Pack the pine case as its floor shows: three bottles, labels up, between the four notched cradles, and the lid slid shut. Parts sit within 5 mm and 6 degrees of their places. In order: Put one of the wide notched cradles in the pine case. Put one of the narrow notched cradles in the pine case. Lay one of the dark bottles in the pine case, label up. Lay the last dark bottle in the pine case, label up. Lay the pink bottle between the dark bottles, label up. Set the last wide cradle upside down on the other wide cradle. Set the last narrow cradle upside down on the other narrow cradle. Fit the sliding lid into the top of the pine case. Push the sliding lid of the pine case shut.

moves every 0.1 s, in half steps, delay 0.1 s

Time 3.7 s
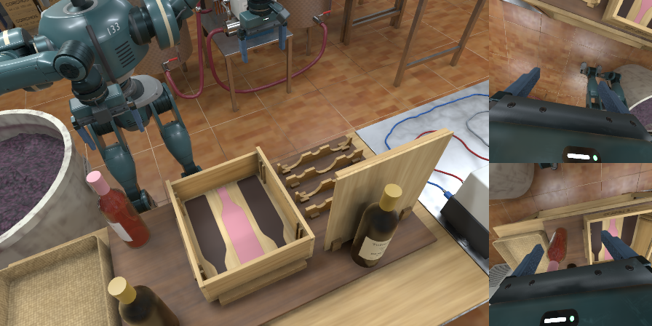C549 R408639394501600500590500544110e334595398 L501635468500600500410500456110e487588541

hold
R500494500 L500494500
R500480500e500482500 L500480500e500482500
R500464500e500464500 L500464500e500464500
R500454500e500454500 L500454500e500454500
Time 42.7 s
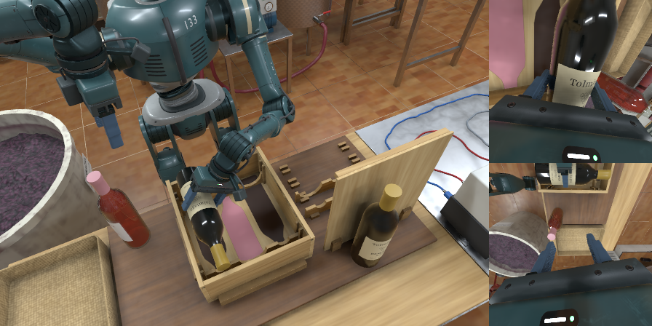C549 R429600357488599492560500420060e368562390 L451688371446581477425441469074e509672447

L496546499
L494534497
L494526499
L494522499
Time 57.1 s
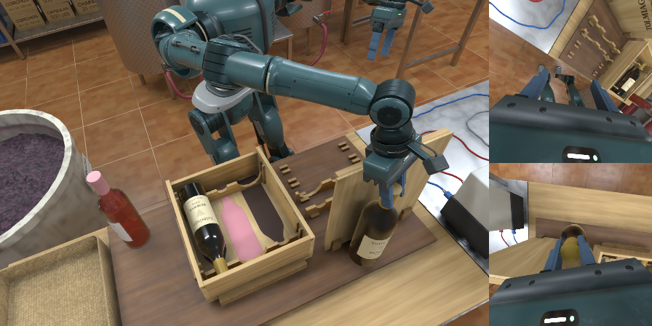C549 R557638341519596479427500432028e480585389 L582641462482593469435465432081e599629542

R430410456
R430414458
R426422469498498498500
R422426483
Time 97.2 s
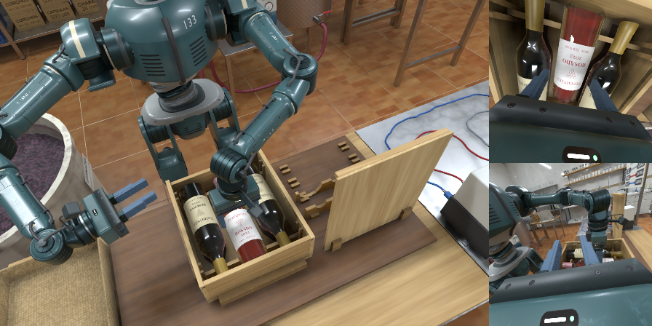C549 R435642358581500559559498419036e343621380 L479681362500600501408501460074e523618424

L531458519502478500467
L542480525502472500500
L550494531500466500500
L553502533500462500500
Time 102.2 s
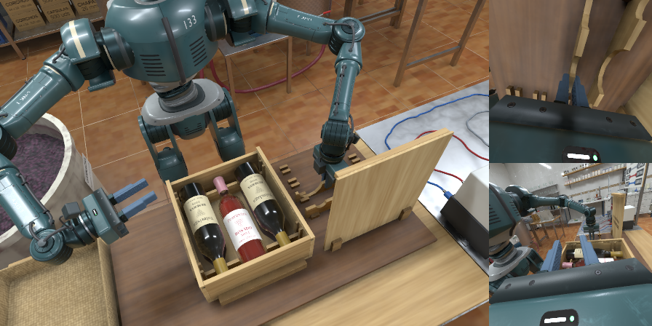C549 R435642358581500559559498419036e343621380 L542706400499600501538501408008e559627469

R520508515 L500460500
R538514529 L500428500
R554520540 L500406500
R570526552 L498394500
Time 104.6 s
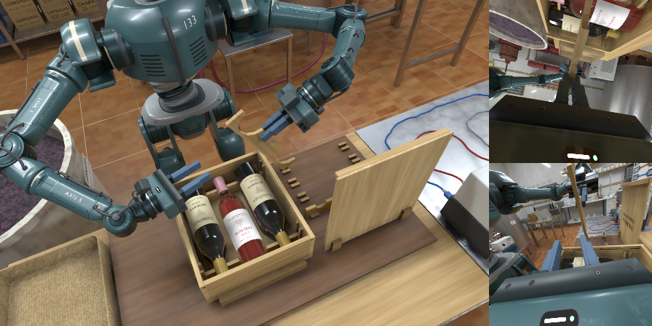C549 R461652377581500559559498419036e353627376 L493639389416543466538501408008e562624478

L445486489484500536500
L447486489484500534500
R500500502 L447486489486500534500
L453486490486500532500e478564486
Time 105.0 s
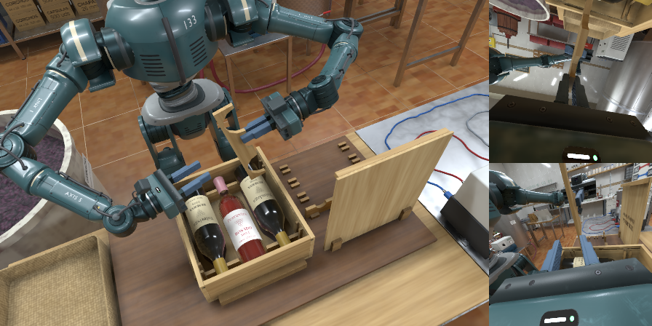C549 R461652377581500559559498419036e353627376 L481636386409517463538501408008e559633476

L461488491487500526500e474568487
L473492493493500519500e475556490
L483494495496500511500e483536495
L492498499497500506500
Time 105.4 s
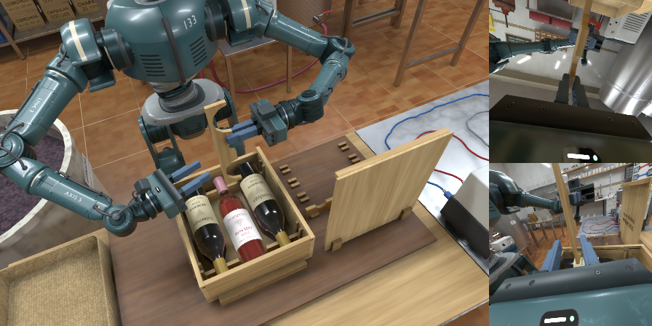C549 R461652377581500559559498419036e353627376 L475634385408501462538501408008e555645474

hold
hold
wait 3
R500500498
L500500498
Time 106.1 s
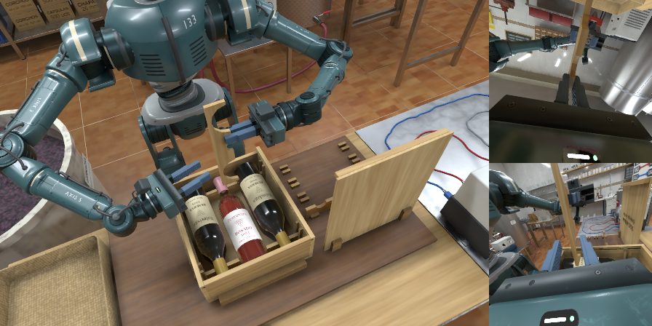C549 R461652377581500559559498419036e353627376 L475634385408500462538501408008e554646474

hold
hold
hold
R506500503500506500500
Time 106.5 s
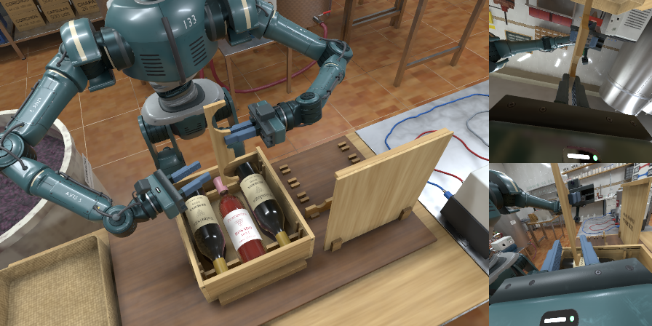C549 R461652377581500559559498419036e354627376 L475634385408500462538501408008e554646474

R509500508502512500500
R518498515502520500500
R525494520502528500500
R532494526502528502500
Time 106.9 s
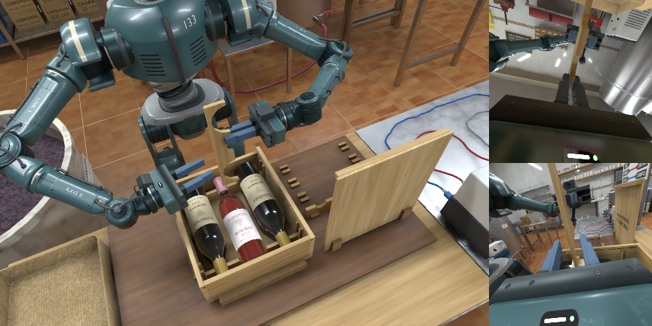C549 R464652379586500550550499414036e351628377 L475634385408500462538501408008e554646474

R536498526502522502500
R533498518500512500500
R524500512
R513500504
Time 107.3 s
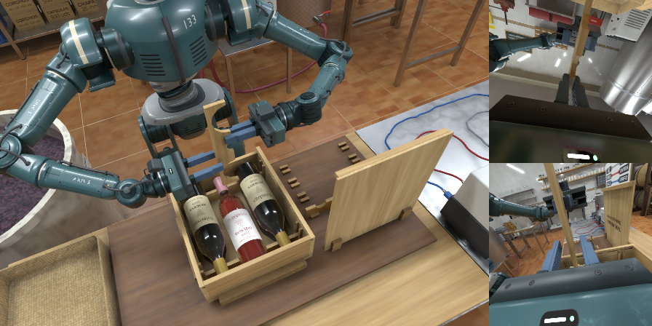C549 R471651383592500538538499408036e350631378 L475634385408500462538501408008e554646474

hold
hold
R500500500500500500465
hold
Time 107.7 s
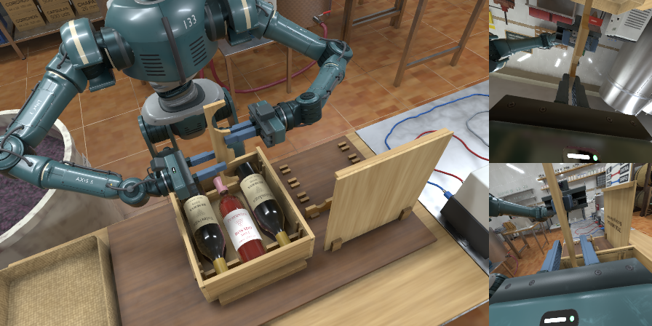C549 R472651383592500538538499408030e351631378 L475634385408500462538501408008e554646474

hold
hold
hold
hold
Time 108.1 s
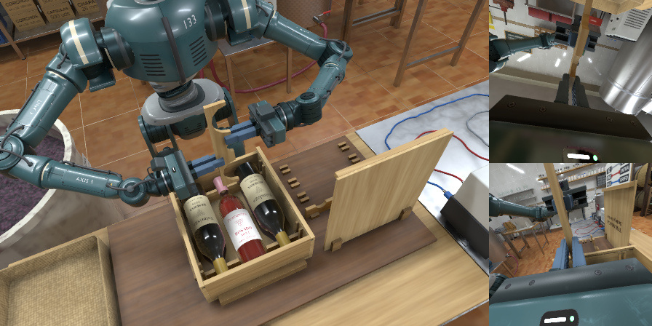C549 R472651384592500539539499408008e351631378 L475634385408500462538500408008e554646474

hold
hold
L500500502502502500514
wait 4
L500500500500500500500
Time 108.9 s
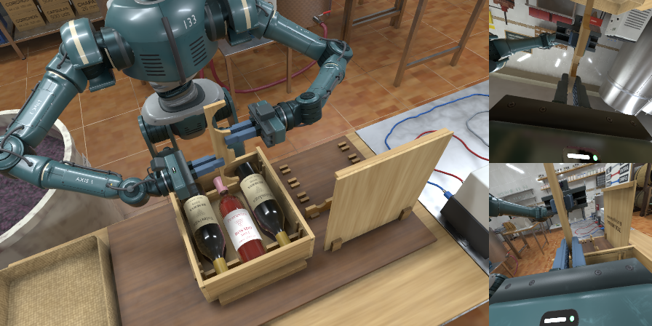C549 R472651383592500538538499408008e351631378 L475634385407500462538501407020e554645474

hold
hold
R500500502500500502500 L510500504
R498502502499500506500 L525500510e501510518
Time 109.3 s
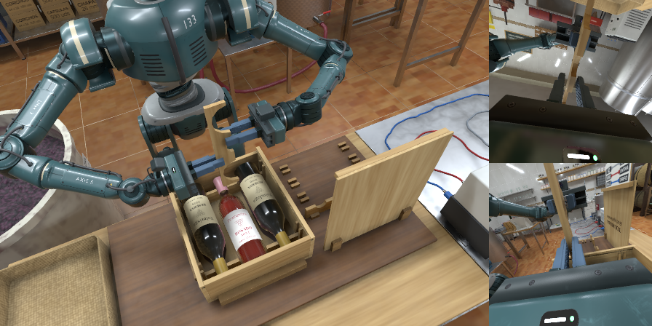C549 R472651384592501538538499408008e351631378 L475634385408500462538501408022e554645475

R493504503494500513500 L547502520500500498514e505508533
R489506504490500521500 L568506528503500496500e507502544
R485508506487500528500 L575514525504500489500e509492540
R483512507484500534500e497412491 L563526511510500477500
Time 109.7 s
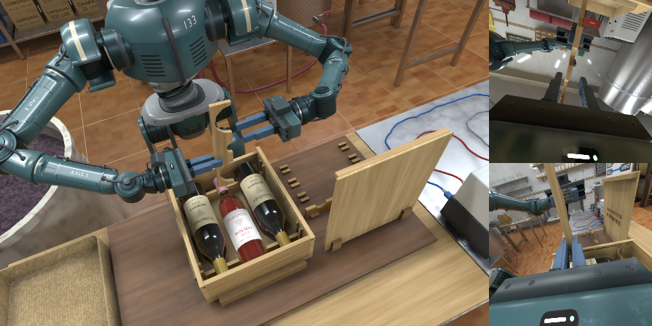C549 R470652384591515538538499408008e349622377 L488636390408504462538501408036e556646483

R481512507482500537500 L551536498513500470500
R481512507483498538500 L544540493516500466500
R481512507483498538500 L544542493516500464500
R481510505483500538500 L544540493514500464500
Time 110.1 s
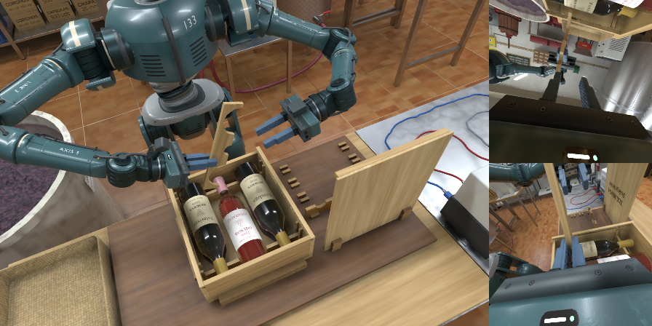C549 R466655386583543535539499408008e351602376 L498644389412529464538501408036e559639482

R481510507483502538500 L544540493514500464500
R483510507483500538500 L543540495516500464500
R485514508483500538500e565392525 L545540495516500464500
R485518508481500539500 L546540494516500464500
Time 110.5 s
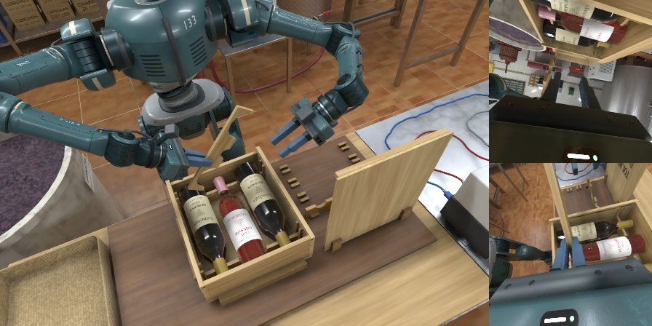C549 R462657387568567528539499408008e361580380 L507652388422555469538501408036e560634478

R487524508482500537500 L546538494516500464500
R487530508483500538500 L548538494516500464500
R487534508483502538500e585444537 L548538494514500464500
R487536508483502538500e582460532 L547538496514500464500
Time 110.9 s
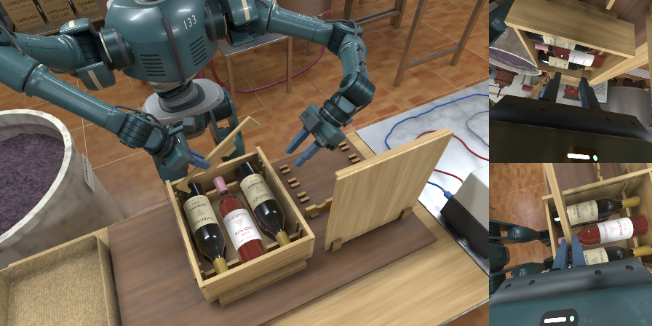C549 R459662388550584520539499408008e374566385 L516659386437574475538502408036e560631474

R486538510483500538500e580472530 L547536496514500464500
R487538508483500538500e584480532 L547536496516500464500
R488534508484500534500e581486534 L548536494516500464500
R488530508485502530500e574492533 L550536494514500464500
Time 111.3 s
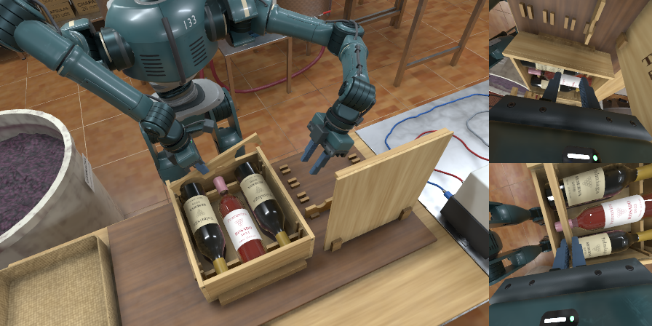C549 R456670391522597508540499408008e396559394 L527668385461591485538502408036e558628467

R491522507488502524500e558496526 L549534496514500464500
R493514505493500517500 L549534496516500464500
R498508502496500510500 L545536495514500466500
L543544497514500468500
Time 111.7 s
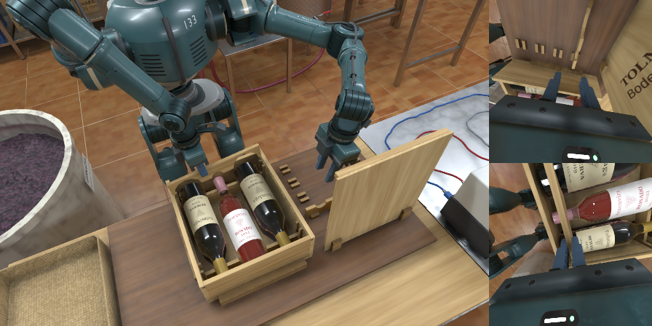C549 R455674392510600503539499408008e405558397 L536674384483598494539502408036e557626463

L535556498511500473500
L523576498507500483500
L511582498504500490500
L504570499e493520495
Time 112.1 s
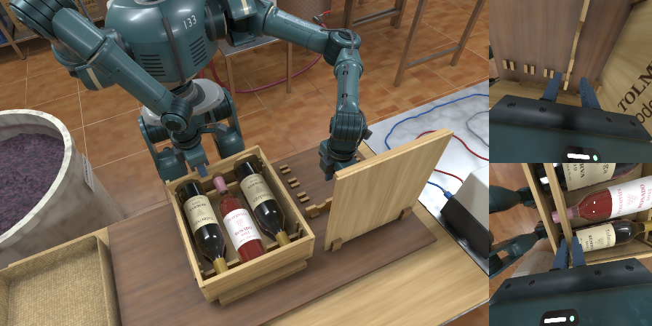C549 R455674392509600502539499408008e406558398 L543690384500600501539501408036e554630458

L500542500
L500518500
hold
L500500500
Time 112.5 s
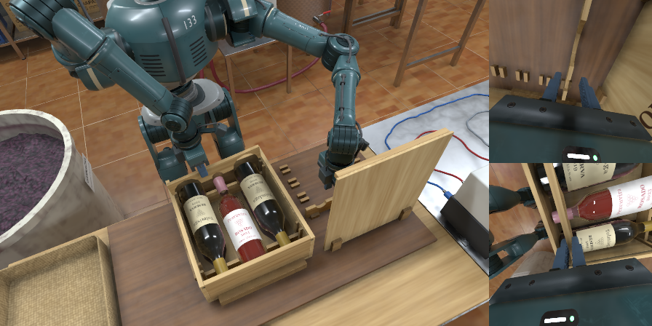C549 R455674392509600502539499408008e406558398 L543695384500600501539501408036e553631457

hold
L500502500
R500500502 L500506500
R501502506500498500500 L500516500
R502502511 L500526502
R504506511 L500536502
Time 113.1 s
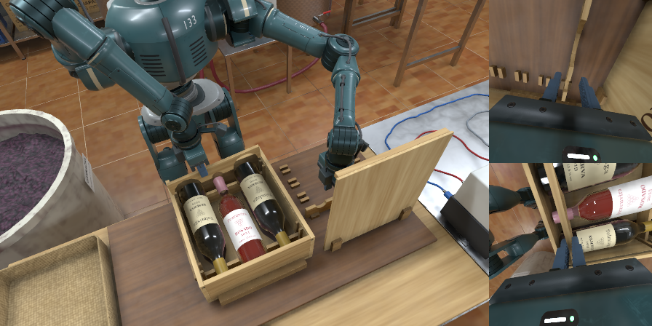C549 R455674392509600502540499408008e406558398 L543698384500600501539501408036e553633457

R503512509 L500540500
R501518506500500502500 L500536500
R498522502499500504500e517512495 L500526500
R498524500497500506500e518516491 L500514500500500500464
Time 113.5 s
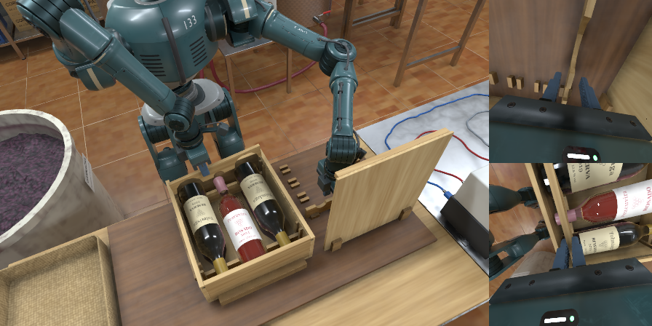C549 R455677394508600502540499408008e410560398 L543705384500600501539501408036e551636457

R498524498497500508500e521518493 L500506500
R500528500497500508500e523520496
R500530498497500508500e523524494
R500532500497500506500e520526489
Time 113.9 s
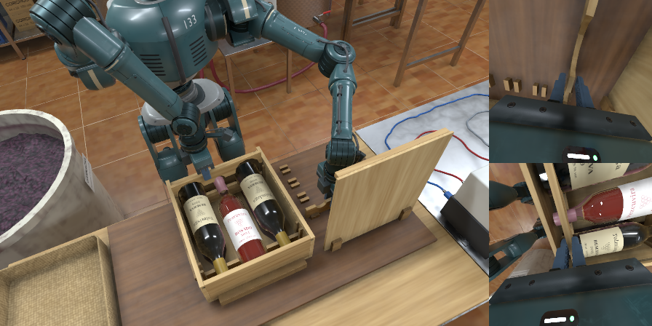C549 R455682394503600500540499408008e414564397 L543707384500600501539501408011e551636457

R500532500e517528485
R500532500500498502500e511528484
R500530500500498502500e505530481
R500526500e503526482
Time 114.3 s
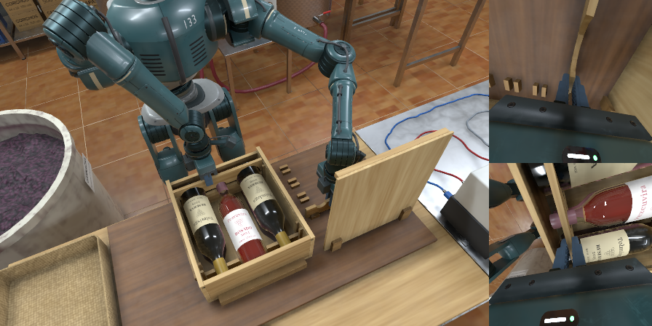C549 R456689394501600499540499408008e417570393 L543707384500600501539501408008e551636457

R498520500e502520486
R498514500e502514490
R498510500e503510494
Re505508497
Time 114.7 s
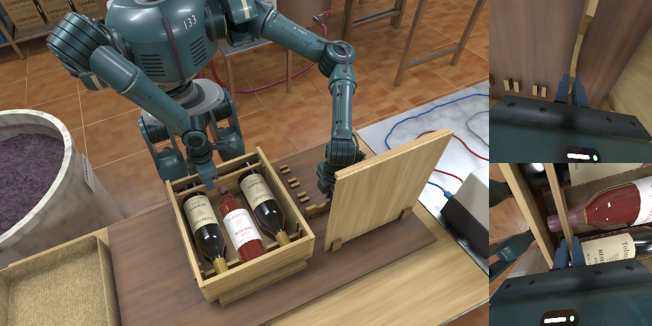C549 R456692394501600499540499408008e417572391 L543706384500600501539501408008e551636457

hold
hold
hold
R500500500500500500500
hold
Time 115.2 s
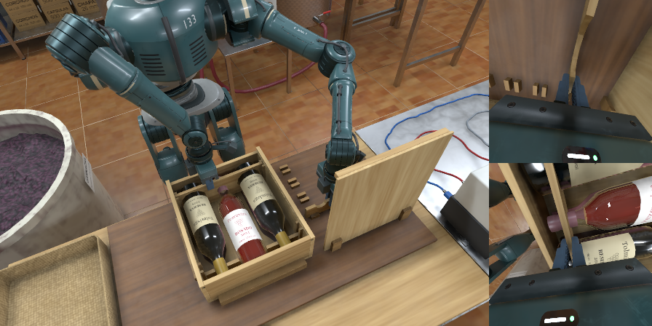C549 R456692394501600499540499408008e416573391 L543707384500600501539501408008e551636457

hold
hold
R500500500500500500512
hold
